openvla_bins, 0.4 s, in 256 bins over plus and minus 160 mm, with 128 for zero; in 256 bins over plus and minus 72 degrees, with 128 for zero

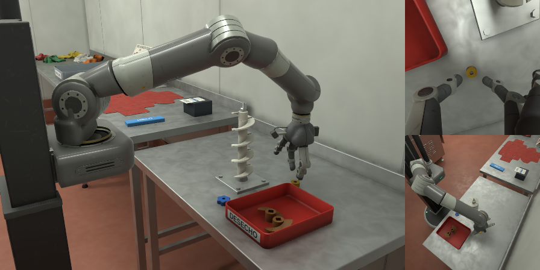R 325 117 1298, 1 93 37, -14 -36 92, 44, tips 0 -35 176, 30 124 157, 0 32 178, -30 124 157. Camera 610, -1 -94 -33

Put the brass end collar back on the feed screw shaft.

128 152 137 128 128 128 73 128 128 128 128 128 128 128 128 128 128 128 128
